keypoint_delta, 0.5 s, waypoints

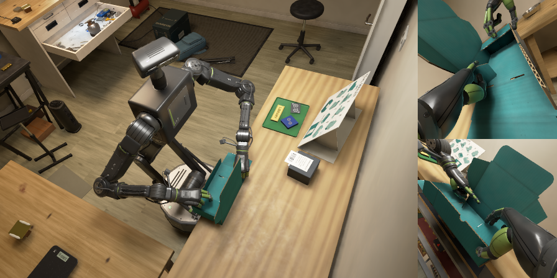R -163 1208 574, 33 94 8, 95 -33 -3, 64, tips 16 7 124, 24 85 126, 6 88 125, -10 40 66, -21 39 59. L 9 1282 709, -6 93 -35, 14 36 92, 0, tips 26 -85 81, 27 -148 91, 8 -41 64, -10 -38 58, -22 -38 54. Base. Camera 2138, -8 79 60, 99 11 0

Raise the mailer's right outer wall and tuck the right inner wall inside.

R524506509451493465449530492t498501500i499501500m500498500r500500500l500500500 L502512498502502511502504510t500499499i499512514m497502500r500500500l500500500 B500500500
